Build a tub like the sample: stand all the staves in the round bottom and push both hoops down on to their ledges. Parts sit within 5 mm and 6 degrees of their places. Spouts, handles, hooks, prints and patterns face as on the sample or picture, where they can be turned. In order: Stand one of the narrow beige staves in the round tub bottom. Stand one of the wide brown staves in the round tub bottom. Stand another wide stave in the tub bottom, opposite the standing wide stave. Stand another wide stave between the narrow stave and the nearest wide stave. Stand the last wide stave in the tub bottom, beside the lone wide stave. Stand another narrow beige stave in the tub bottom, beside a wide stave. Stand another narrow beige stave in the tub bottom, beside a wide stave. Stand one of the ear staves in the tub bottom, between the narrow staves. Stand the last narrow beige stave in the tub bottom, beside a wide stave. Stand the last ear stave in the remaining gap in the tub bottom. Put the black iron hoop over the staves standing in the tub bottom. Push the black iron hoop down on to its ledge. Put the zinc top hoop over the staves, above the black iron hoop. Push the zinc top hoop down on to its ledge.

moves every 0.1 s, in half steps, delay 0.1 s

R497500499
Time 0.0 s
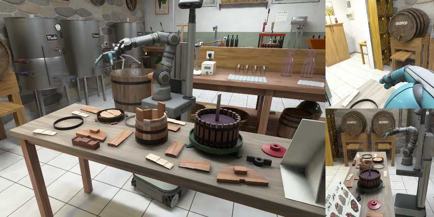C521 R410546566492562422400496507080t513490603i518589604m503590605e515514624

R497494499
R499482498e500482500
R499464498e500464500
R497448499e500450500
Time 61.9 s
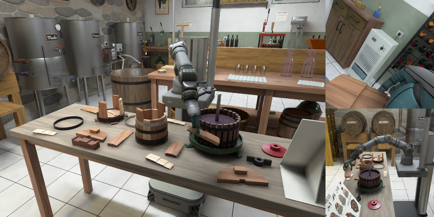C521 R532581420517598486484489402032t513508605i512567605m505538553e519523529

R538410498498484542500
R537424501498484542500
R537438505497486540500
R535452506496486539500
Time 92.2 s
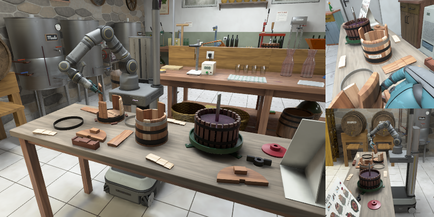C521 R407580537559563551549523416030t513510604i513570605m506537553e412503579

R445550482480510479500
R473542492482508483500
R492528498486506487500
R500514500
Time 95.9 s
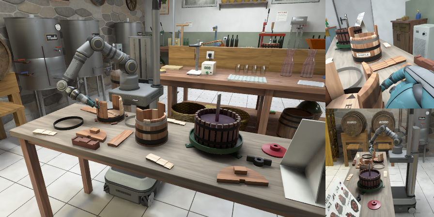C521 R401602534569563535544501410034t513508605i513572605m505538553e398517574

Rt500498500i500502500
Rt500497500i500503500
Ri500502500
R497500499t500497500i501500500m500500501
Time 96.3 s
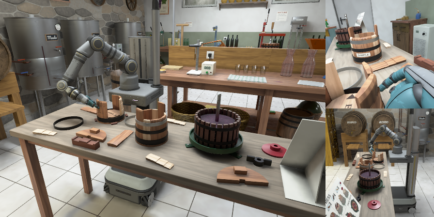C521 R402602534569563534544501410037t513506605i513575605m505538553e398517574

Ri500499500m500499503
Rm500499504
R497498499m500499506
R485490492m500499506
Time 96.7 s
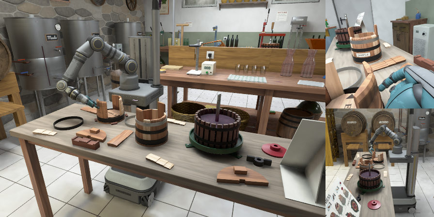C521 R401602534569563534544501410039t513504605i513574605m505537556e398517574

R463480481501502502500
R448478471499504512500m500500503
R450484466497508524500
R457492462496510534500
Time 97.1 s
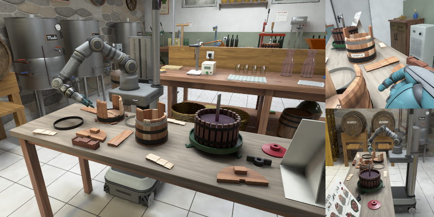C521 R394599530567566533542503409038t513504605i513574605m505536561e397518574

R463496461494512540500
R466500462495512541500
R469502464495512541500
R474502469495512541500
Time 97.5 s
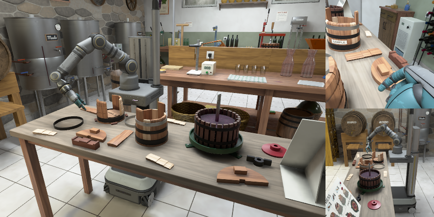C521 R388599524553580527535508407039t513504605i513574605m505537562e401514574

R479504473495512541500
R480504476493512542500
R481504478495512541500
R486502483495510532500
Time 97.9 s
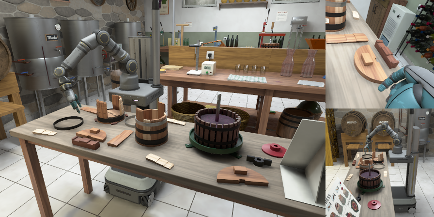C521 R382600518529594520523513404039t513504605i513574605m505537562e407509575

hold
R498500496499502507500
hold
R500500500
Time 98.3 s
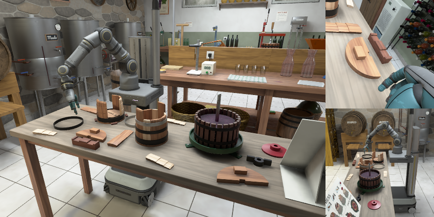C521 R380601516518597518518514403039t513504605i513574605m505537562e410506576

hold
hold
B502500500
B512498500
B525496500
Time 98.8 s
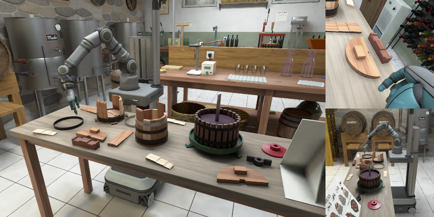C521 R380600516518597518518515403039t513504605i513574605m505537562e410506575

B534494500
B532494500
B519497500
hold
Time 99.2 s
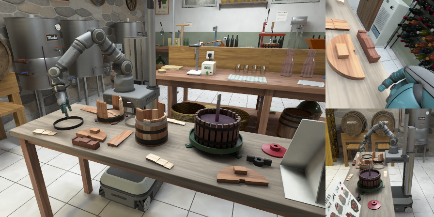C521 R373601505518597518518515403039t513504605i513574605m505537562e404506565

hold
hold
hold
hold
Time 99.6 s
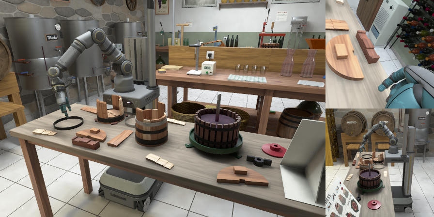C521 R373600504518597518518515403039t513504605i513574605m505537562e403506564

hold
R495502496499504514500
R492506489496508530500
R490506485494510540500
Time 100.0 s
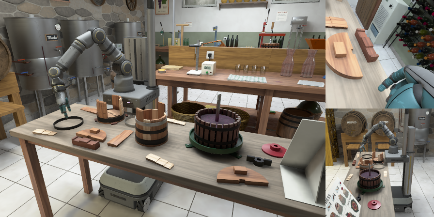C521 R372601504514598517516515402039t513504605i513574605m505537562e403505564

R491506487495512541500
R492506489495512541500
R493508492495512541500
R496510493497510540500
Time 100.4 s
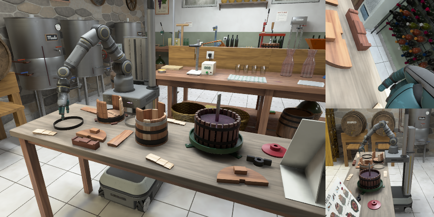C521 R370602501489598514505514401039t513504605i513574605m505537562e409502565

R497510495497510540500
R497510495495510541500
R496510497495510541500
R498512501495512541500
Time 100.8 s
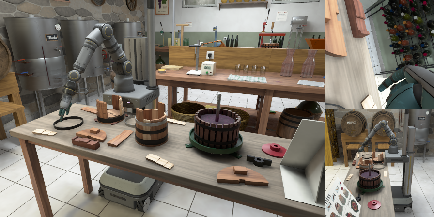C521 R369604500464593512495511401039t513504605i513574605m505537562e414500565

R500514504495512541500
R501516506495510541500
R501516506497510540500
R497518504498510538500e503522464
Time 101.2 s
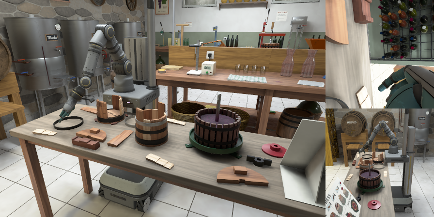C521 R368606501445582513486506401039t513504605i513574605m505537562e416501562

R495516503497508533500
R494510501498506522500
R497504499499502510500
hold
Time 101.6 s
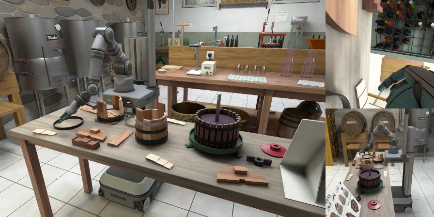C521 R367609501429569515480501402039t513504605i513574605m505537562e417505556

hold
R498500501
R495502498t500502500i500497500
R473508487t500504500i500495500
R446516472t500504500i500495500
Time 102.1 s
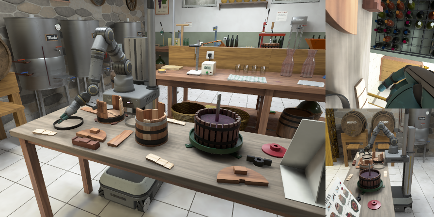C521 R367609501429568515480500402039t513504605i513574605m505537562e417506555

R424526459500502500500t500504500
R416532454t500501500
R433540464t500506500i500493500m500500499
R458548477t500499500i500499500m500500501
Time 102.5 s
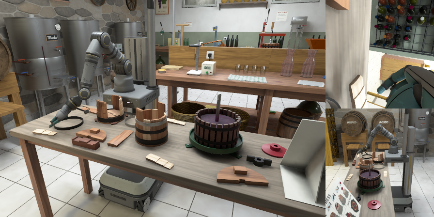C521 R355613495429568516479500402032t513508605i513569605m505537562e412512550

R479546491t500506500i500494500m500500499
R491536496t500499500i500503500m500500501
R499520498
Rt500498500
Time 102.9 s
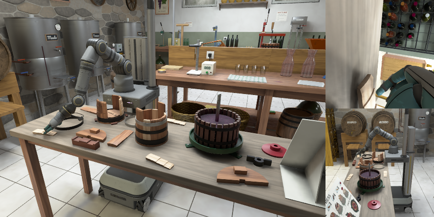C521 R349621492429568516479500402026t513512605i513565605m505537562e408520546

hold
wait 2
R498500501t500505500i500495500
hold
Rt500505500i500495500
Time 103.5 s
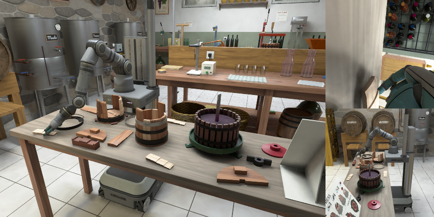C521 R349623491429568515479500402029t513510605i513568605m505537563e407521545

Rt500505500i500495500
Rt500504500i500495500
Rt500504500i500495500
Rt500501500i500498500
